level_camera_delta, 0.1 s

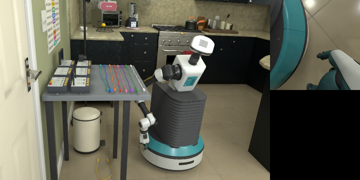R 130 1068 1745, -18 63 76, 32 76 -56, 78, tips 15 26 124, 22 116 120, 5 122 122, -10 40 66, -22 39 59. Base. Camera 1338, 2 34 94, 100 -6 0

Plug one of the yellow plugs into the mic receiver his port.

R491515496498517507499t500500500i500502498r500500500l501500499 B500500500
